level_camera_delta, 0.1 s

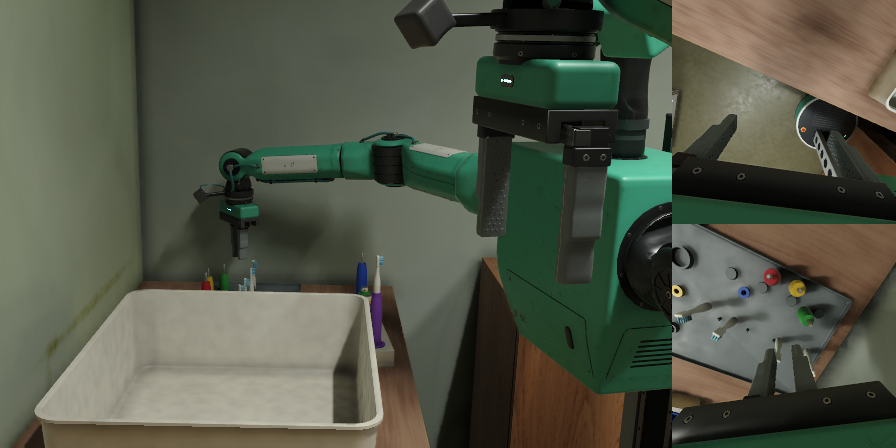R -214 497 1799, 1 100 -1, -56 1 83, 19. L 134 131 527, 0 100 0, -23 0 97, 110. Base. Camera 606, 1 23 97, 100 -2 0

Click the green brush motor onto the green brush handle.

R467512516501500501500 L500500500 B500500500
